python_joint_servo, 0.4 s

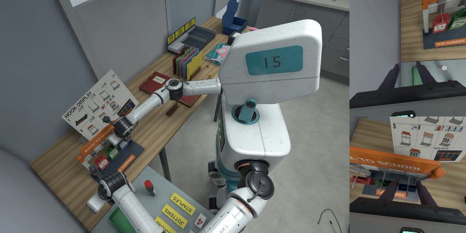R joints 90 -4 -86 51 -120 91 84, 649 -30 149, 39 -24 -89, -51 -86 1, 60. L joints 98 50 -88 91 -107 78 14, 624 295 215, 49 5 -87, -40 -87 -27, 60. Torso joints 392. Base. Camera 265 450 1012, 9 -60 -79, -99 -9 -5
right.servo_j([1.563, -0.064, -1.503, 0.890, -2.094, 1.580, 1.472])
right.gripper.move(0.060)
left.servo_j([1.707, 0.872, -1.530, 1.592, -1.859, 1.363, 0.247])
left.gripper.move(0.060)
torso.move(0.392)
base.move(0.000, 0.000, 0.000)

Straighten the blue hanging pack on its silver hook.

right.gripper.move(0.051)
